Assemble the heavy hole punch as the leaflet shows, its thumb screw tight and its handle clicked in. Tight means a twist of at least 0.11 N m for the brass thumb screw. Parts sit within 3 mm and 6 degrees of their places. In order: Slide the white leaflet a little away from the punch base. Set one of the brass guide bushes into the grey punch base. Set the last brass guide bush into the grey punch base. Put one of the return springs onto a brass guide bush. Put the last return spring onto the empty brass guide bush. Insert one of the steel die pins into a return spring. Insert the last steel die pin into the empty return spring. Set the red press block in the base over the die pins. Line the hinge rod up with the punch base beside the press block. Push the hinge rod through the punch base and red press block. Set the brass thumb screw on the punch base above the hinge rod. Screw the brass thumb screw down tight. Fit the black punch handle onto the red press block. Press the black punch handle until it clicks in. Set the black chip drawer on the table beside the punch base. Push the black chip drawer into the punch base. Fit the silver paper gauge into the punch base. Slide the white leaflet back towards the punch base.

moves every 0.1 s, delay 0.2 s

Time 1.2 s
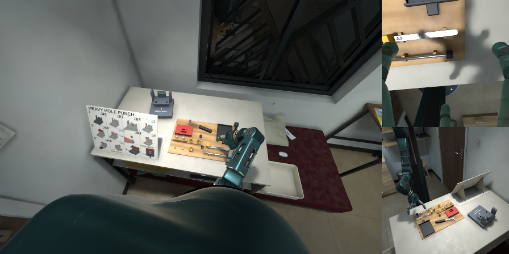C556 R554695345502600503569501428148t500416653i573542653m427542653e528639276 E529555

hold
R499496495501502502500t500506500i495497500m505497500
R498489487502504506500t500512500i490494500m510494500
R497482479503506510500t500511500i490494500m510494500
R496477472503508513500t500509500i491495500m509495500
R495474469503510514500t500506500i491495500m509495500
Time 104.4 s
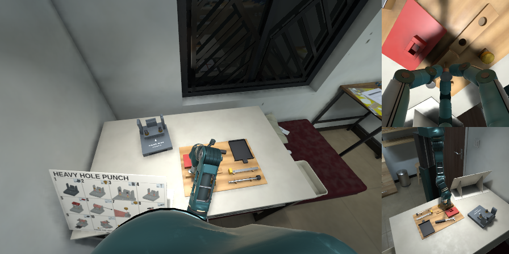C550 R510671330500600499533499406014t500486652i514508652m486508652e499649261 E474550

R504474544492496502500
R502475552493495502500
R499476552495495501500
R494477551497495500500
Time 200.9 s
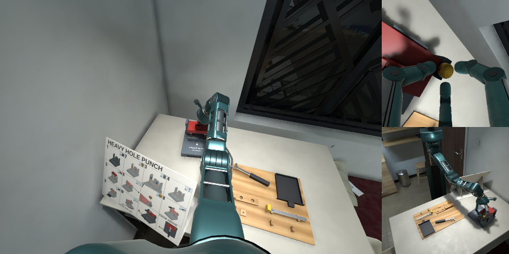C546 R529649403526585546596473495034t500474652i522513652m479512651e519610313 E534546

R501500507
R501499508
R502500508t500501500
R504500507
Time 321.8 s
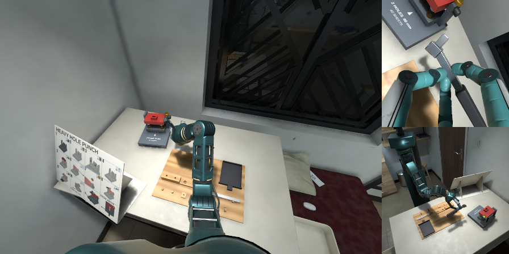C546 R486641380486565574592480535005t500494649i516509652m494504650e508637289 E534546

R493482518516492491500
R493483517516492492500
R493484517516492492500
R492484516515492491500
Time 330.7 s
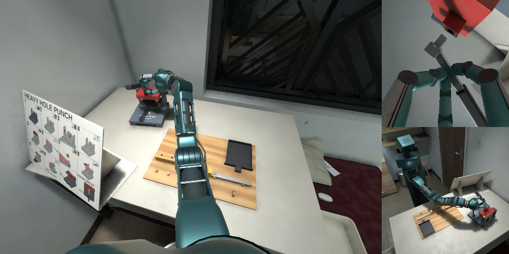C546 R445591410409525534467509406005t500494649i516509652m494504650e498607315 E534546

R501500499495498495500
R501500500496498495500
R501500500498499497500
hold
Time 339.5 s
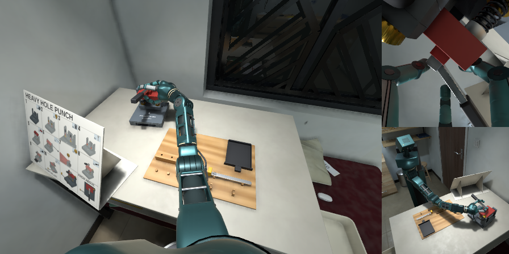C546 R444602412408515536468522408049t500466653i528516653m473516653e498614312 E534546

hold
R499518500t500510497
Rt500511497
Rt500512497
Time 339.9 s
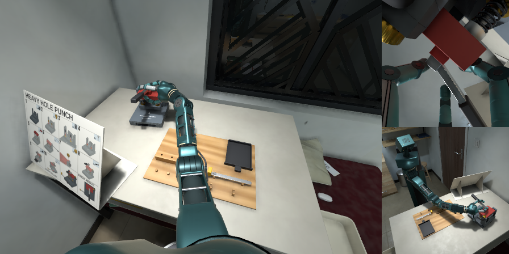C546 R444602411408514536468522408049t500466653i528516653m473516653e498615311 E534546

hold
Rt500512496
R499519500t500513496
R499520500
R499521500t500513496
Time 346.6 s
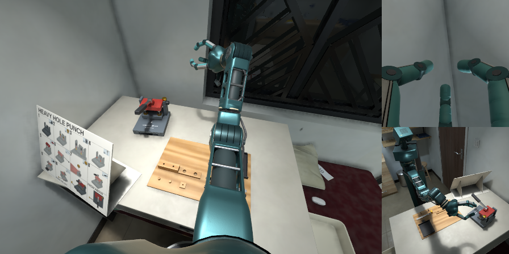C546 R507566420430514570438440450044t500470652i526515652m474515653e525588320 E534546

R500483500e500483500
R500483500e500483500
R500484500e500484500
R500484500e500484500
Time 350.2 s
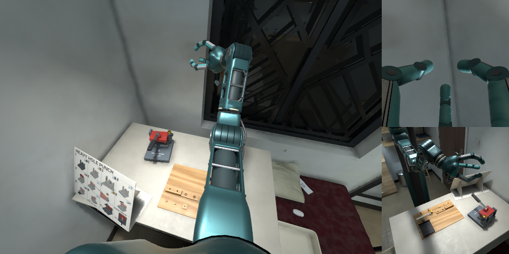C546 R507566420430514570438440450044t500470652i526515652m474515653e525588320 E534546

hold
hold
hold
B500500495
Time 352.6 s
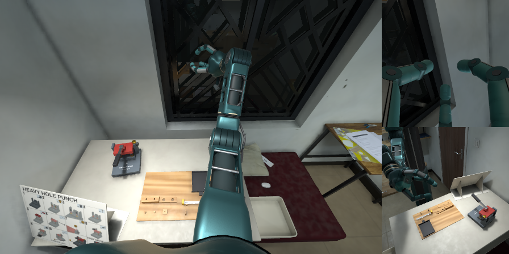C546 R509571418433514573441431459044t500470652i526515652m474515653e525593319 E534546

R508521489487509512500
R507523490488509511500
R507526491488510511500
R507528492488510511500
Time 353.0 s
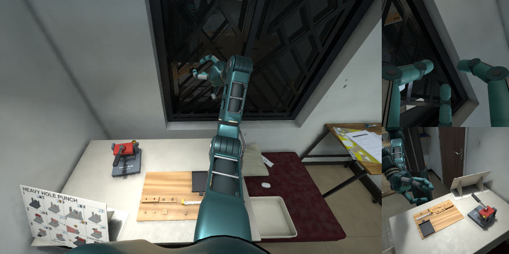C546 R512580413441517579450415481044t500470652i526515652m474515653e525599317 E534546

R506529492488510511500
R506531492487510510500
R506534492487511510500
R505535492488511510500
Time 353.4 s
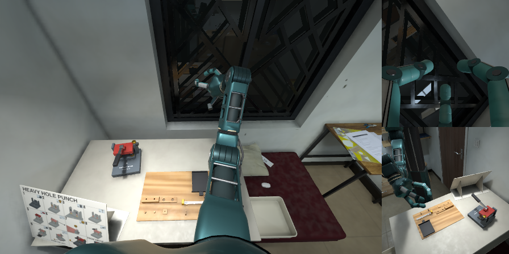C546 R515593410450523584463407504044t500470652i526515652m474515653e525606314 E534546

R504537491488511509500
R503539491487512509500
R503541491487512509500
R503542490488512508500
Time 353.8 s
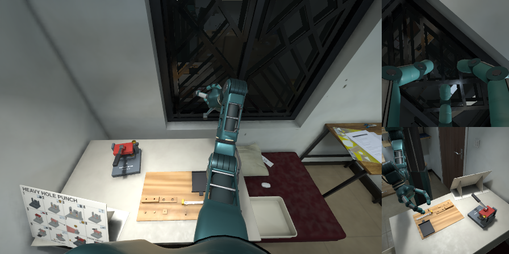C546 R517609406461532586480406526044t500470652i526515652m474515653e523613310 E534546

R503543489487512508500
R502544488487512508500
R501545487487512508500
R500547486487512507500
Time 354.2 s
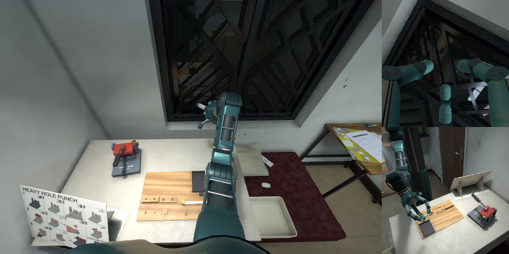C546 R519628402472544585498411545044t500470652i526515652m474515653e521620305 E534546

R500547485487512506500
R500548482487513506500
R499549480486513506500
R499548479486513506500
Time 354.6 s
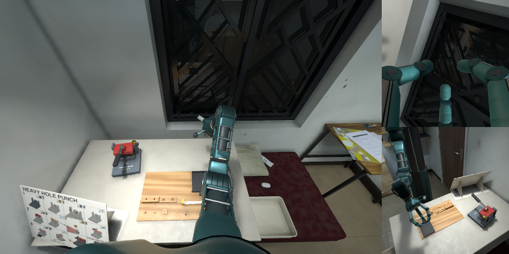C546 R519648395482558580516422560044t500470652i526515652m474515653e519627300 E534546

R499548478486513506500
R498547476486512505500
R497546475486512505500
R497545473486513504500
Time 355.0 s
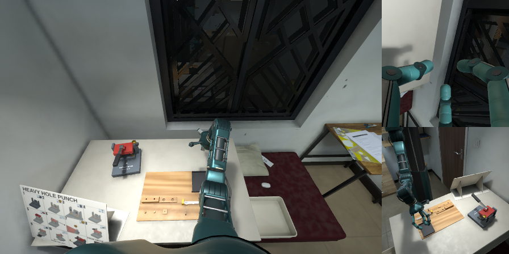C546 R519669385491572569535437570044t500470652i526515652m474515653e517632295 E534546

R497544472486513504500
R497541470486513504500
R497539469486513504500
R497536469486512504500
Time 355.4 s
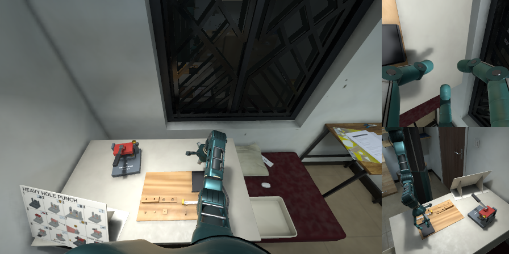C546 R518689373498584554552455572044t500470652i526515652m474515653e516636290 E534546

R497535468485512503500
R498531468485513503500
R497528468485513503500
R497524469486512503500
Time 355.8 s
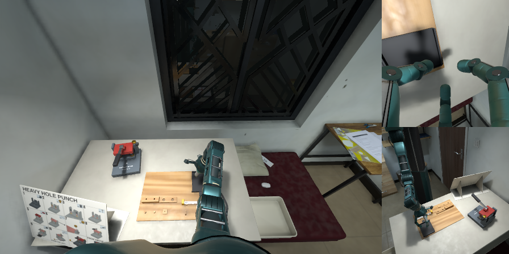C546 R516704359502594535567473569044t500470652i526515652m474515653e515639286 E534546

R498521470486512503500
R498517470485512503500
R498512472485511503500
R498509478488509503500
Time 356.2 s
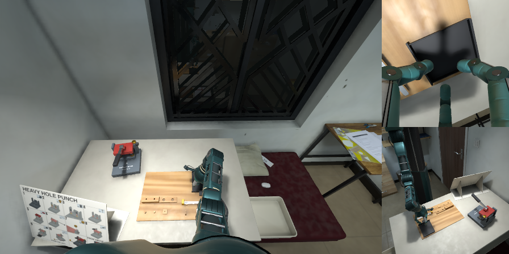C546 R515713345502599514580490559044t500470652i526515652m474515653e515640285 E534546

R499506484491507502500
R499503491495504501500
hold
hold
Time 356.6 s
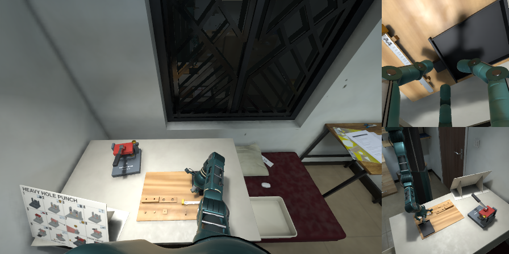C546 R514716337500600500586500551044t500470652i526515652m474515653e516639285 E534546

hold
R501512502
R501523503500501500500
R500523502
R500517501
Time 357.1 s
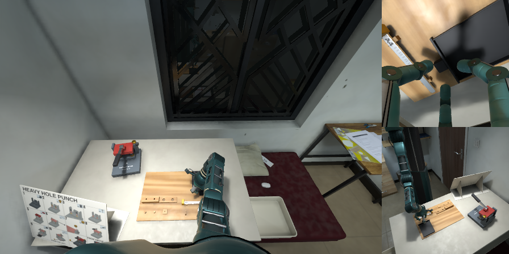C546 R515719338500600500586500551044t500470652i526515652m474515653e517637288 E534546

R500510500
R500503500
hold
hold
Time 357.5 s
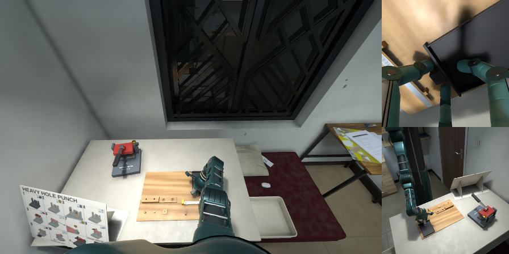C546 R515726338500600500586500551044t500470652i526515652m474515653e518634291 E534546

Rt500504500i496497500m505497500
hold
Rt500504500i496497500m505497500
R500500500t500504500i495497500m505497500
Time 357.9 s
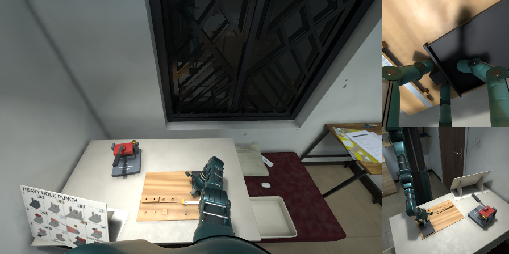C546 R515725338500600500586500551040t500472652i524514653m476514653e518634292 E534546

Rt500504500m505497500
Rt500504500i495497500m505497500
Rt500504501i495497500m505497500
Rt500499500i495497500m501500499
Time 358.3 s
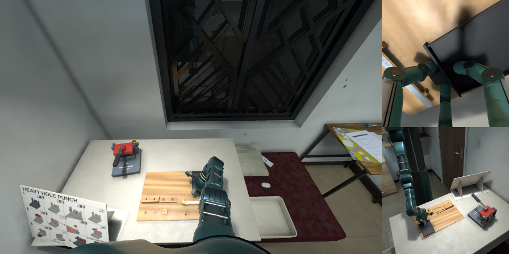C546 R515726338500600500586500551028t500477652i519511653m481511653e518634292 E534546

Ri495497500
Ri495497500
Ri495497500
Ri495497500
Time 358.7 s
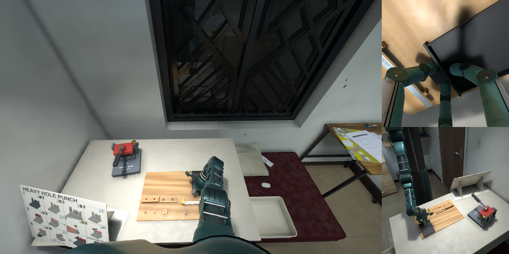C546 R515726338500600500586500551024t500476653i513508653m482511653e518634292 E534546

Ri495497500
Ri495497500
Rt500501500i498499499
Rt500506498i493496495m507496497
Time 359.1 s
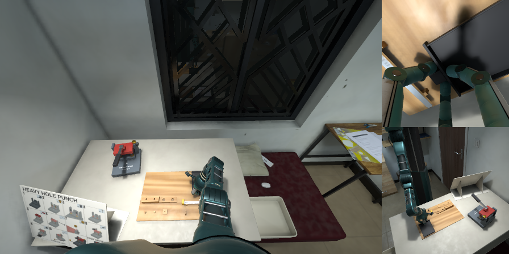C546 R515726338500600500586500551020t500476652i508505653m482511652e518634292 E534546

Rt500509497i490494493m511493495
Rt500510496i488493492m513493494
Rt500510496i488493492m513493494
hold
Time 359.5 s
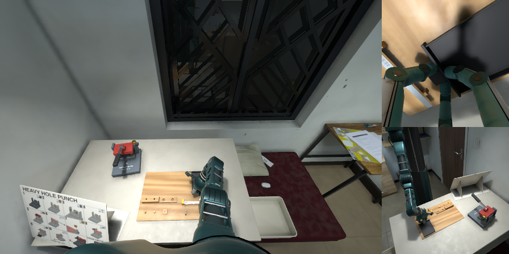C546 R515726338500600500586500551016t500478652i506503652m483510652e518634292 E534546

Ri488493492m513492493
Rt500510496
Ri487493491
R500494500t500511495i487492491m514492492
R500483500m515492492
R493475503t500512495
R482472508500501500500i485491490m516491492
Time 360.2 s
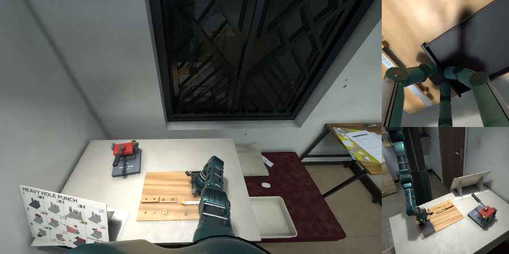C546 R515722338500600500586500551015t500478652i506503652m484510651e517636289 E534546

R471472512499503500500t500514494i484491488m518490490
R463472515498504501500
R459471516498504501500
R458469515498504502500i484491489
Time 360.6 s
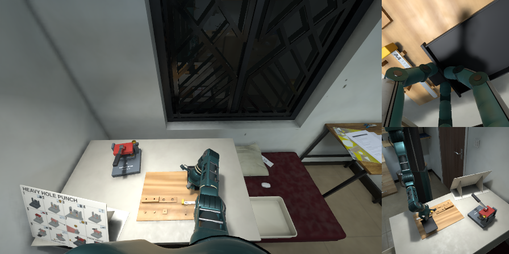C546 R504710343500600499588501547015t500478652i505503651m484509651e512637288 E534546

R459468512498504502500
R459467510498503502500
R460466508498503502500
R460465506498503503500
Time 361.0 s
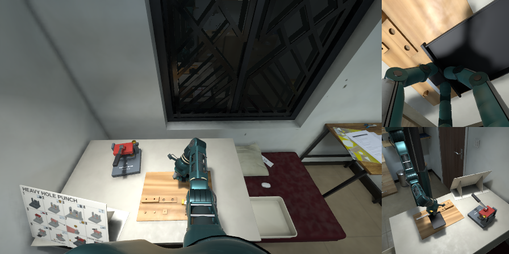C546 R486697348498600495590504543015t500478652i505503651m484509651e505635292 E534546

R461465505498503503500
R461464503497503503500
R462463501497503503500
R463462500497503503500
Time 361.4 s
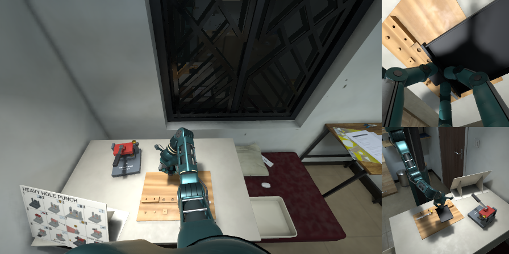C546 R469682350494599492592509538015t500478652i505503651m484509651e498631296 E534546

R464462498497503503500
R464461496496502503500
R465460495496502504500
R467459495496502504500
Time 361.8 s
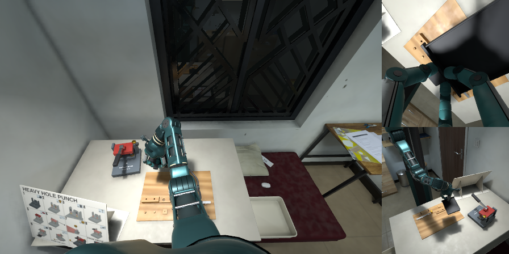C546 R453666349489599488593514534015t500478652i505503651m484509651e491626300 E534546

R468459494496502504500
R469458493496501504500i485491490m518491490
R470458493495501504500
R470456494495501504500
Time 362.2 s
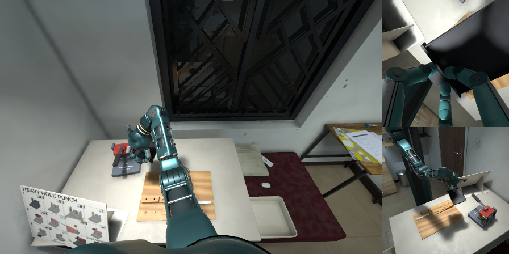C546 R439648347484597482593521531015t500478652i505503651m484509651e484619304 E534546

R471456495495501504500
R473456496494501504500
R477461497495500504500
R483469499496500504500
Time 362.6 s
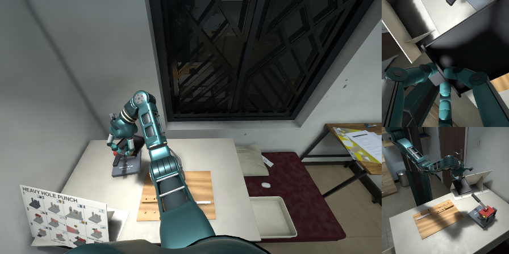C546 R426629344478594475592528527015t500478652i506503652m484509651e478609309 E534546

R489480499497500503500
R495490500
hold
hold
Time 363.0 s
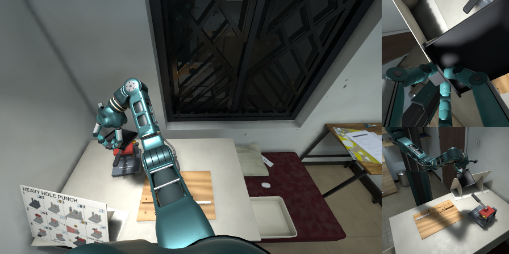C546 R421620344475592471591533526015t500478652i506503652m484509651e475602311 E534546

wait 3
R501500500i485492490m518491490
Rm518491490
R501500500m518491490
Rm518491490
Rt500514493m518491490
Rm518491490
R500502499m519491490
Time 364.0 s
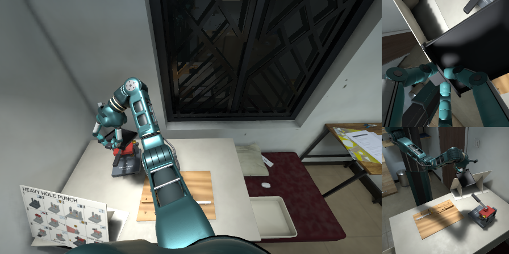C546 R421620344475592471591533526015t500478652i506503652m484509651e475602311 E534546

R500506499m519491490e500506500
R500510500m519491490e500511500
R500514500m519491490e500515501
R500517500m519491490e500518500
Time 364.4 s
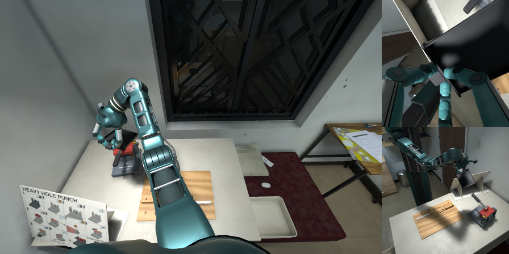C546 R421621344475592471591533526015t500479651i506503652m484509651e475603311 E534546

R500521500m519491490e500521500
R501525500m519491490e501524499
R501527500m519491490e501525499
R500525500m519491490e500524499
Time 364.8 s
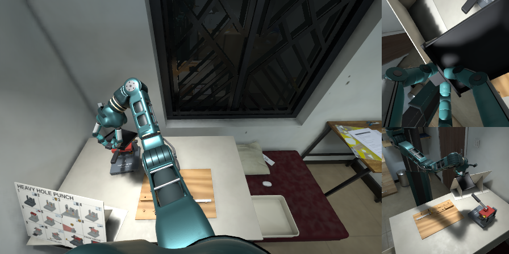C546 R421621344475592471591533526015t500479651i506503652m484509651e475604311 E534546

R500523500m519491490e500523500
R500522500m519491490e500522500
R500521500m519491490e500521500
R500520500i486492491m519491490e500521500
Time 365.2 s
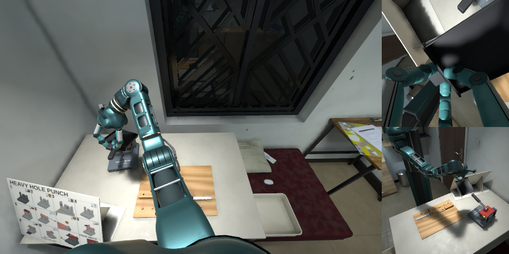C546 R421622344475592471591533526015t500479651i506503652m484509651e475604311 E534546

R500521500m519491490e500522500
R500522500m519491490e500523500
R500523500m519492490e500523500
R500522500m519492490e500523500
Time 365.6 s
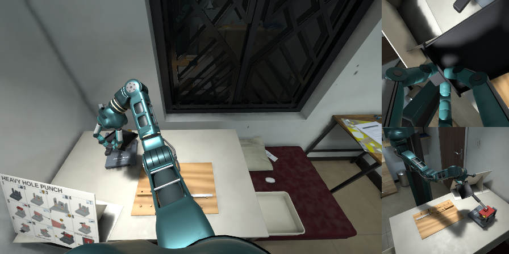C546 R421622344475592471591533526015t500479651i506503652m484509651e475604311 E534546

R501523499m519492490e500523500
R501521499m519492490e500522500
R500520500m519492490e500521500
R500520500m519492490e500521500
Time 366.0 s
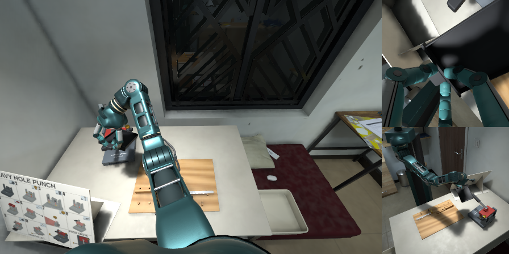C546 R421622344475592471591533526015t500479651i506503652m484509651e475605311 E534546

R500522500m519492490e500522500
R500522500m519492490e500522500
R500522500m520492490e500522500
R500521500m520492490e500522500
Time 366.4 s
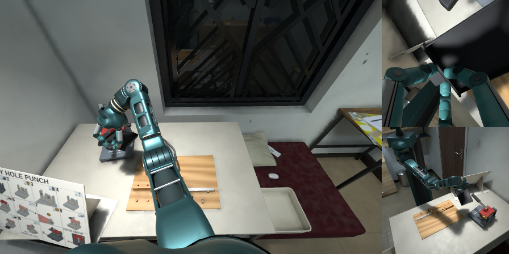C546 R421622344475592471591533526015t500479651i506503652m484509651e475604311 E534546

R500522500m520492490e500523500
R500522500i486493491m520492490e500523500
R500523500i486493491m520492490e500523500
R501523500i486493491m520492490e500523500
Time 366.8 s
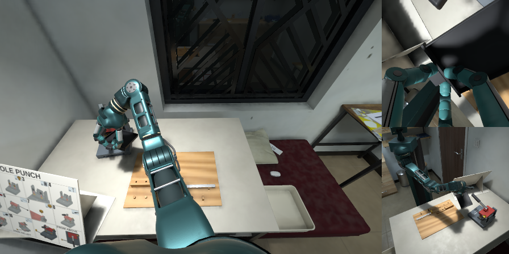C546 R421622344475592471591533526015t500479651i506503652m484509651e475604311 E534546

R501522500i486493491m520492489e500523500
R500521500i486493491m520492489e500522500
R500519499i486493491m520492489e500521500
R500516499i486493491m520492489e499519501
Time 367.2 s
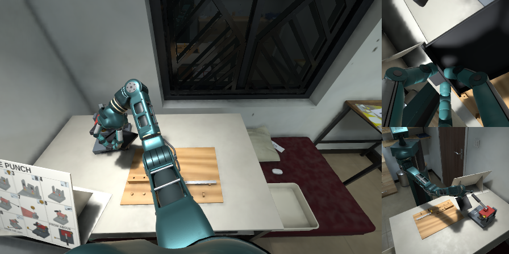C546 R421621344475592471591533526015t500479651i506503652m484509651e475604311 E534546

R500512500i486493491m520492489e500514501
R500507500i486493491m520492489e500508501
R500503500i486493491m520492489
Ri486493491m520492489
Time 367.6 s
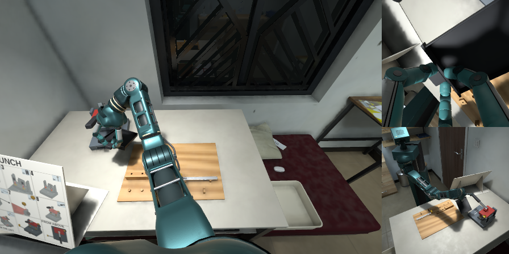C546 R421620344475592471591533526015t500479651i506503652m484509651e475602311 E534546

Ri486493491m520492489
Ri486493491m520492489
Ri486493491m520493489
Ri486493491m520493489 E501500
Ri486493491m520493489 E516495
Ri486493491m520493489 E544486
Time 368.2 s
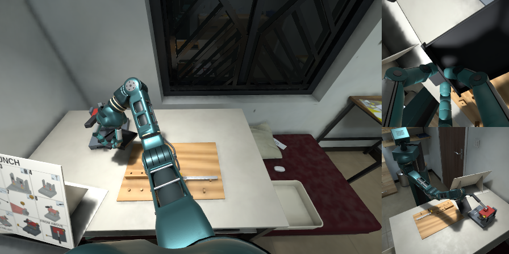C546 R421620344475592471591533526015t500478651i506503652m484509651e475602311 E534546

Ri486493491m520493489 E578476
Ri486493491m520493489 E604468
Ri486493491m520493489 E613465
Ri486493491m520493489 E601469
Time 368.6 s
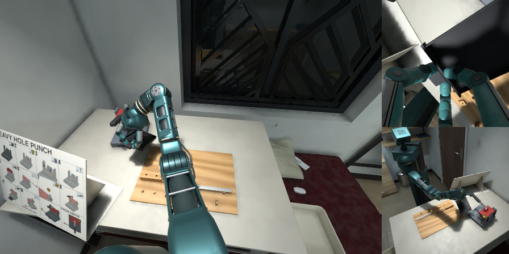C541 R454622360468592478594533502015t500478651i506503652m484509651e497604314 E549541

Ri486493491m520493489 E572478
Ri486493491m520493489
Ri486493491m520493489
Ri486493491m520493489
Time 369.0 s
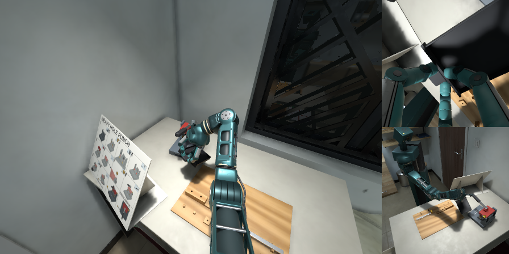C535 R503624366462592491589533469015t500478651i506503652m484509651e527607308 E570535

Ri486493491m520493489
Ri486493491m520493489
Ri486493491m520493489
Ri486493491m520493489
R492498499500498500500i486493491m520493489
R480497497499495499500i486493491m520493489
